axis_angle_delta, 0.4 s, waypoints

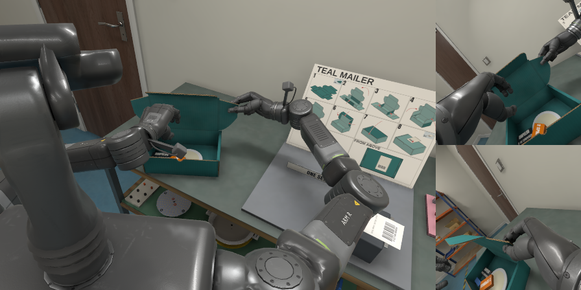R 651 -149 982, -18 94 -29, 97 21 9, 0, tips 14 39 124, 24 51 125, 6 53 125, -10 43 56, -22 42 51. L 508 13 995, 63 -8 -78, -77 11 -63, 28, tips 15 -25 124, 24 -68 125, 6 -68 125, -10 -40 66, -21 -39 60. Base. Camera -83 -154 1441, 76 5 -65, 8 -100 3

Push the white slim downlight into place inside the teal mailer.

right position: 0.0 0.0 -0.3; rotation: -0.98 -0.02 0.18 0.3; thumb: 0.4 3.2 -1.7; index: -0.5 -1.9 -1.1; middle: -0.1 -0.7 -0.3; ring: 0.0 -0.1 0.0; little: 0.0 0.0 0.0
left position: 4.0 -3.3 -8.4; rotation: 0.19 0.90 -0.40 25.8; gripper: 2.8; thumb: 0.0 -0.1 0.0; index: 0.0 0.0 0.0; ring: 0.0 0.0 0.0; little: 0.0 0.0 -0.1
base: 0.0 0.0 0.0
